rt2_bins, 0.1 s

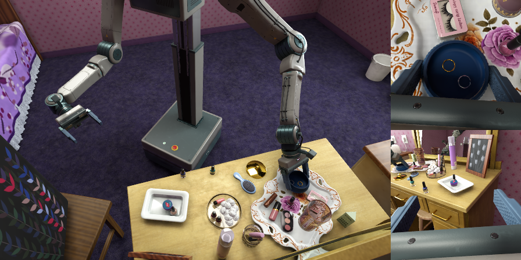R 670 9 942, 17 98 -11, 99 -17 0, 106. L 381 807 792, 28 50 -82, 87 -49 0, 90. Camera 972 683 1655, -55 -32 -77, -49 87 -1

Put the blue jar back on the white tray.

0 128 128 128 128 128 128 8 128 128 128 126 129 128 16
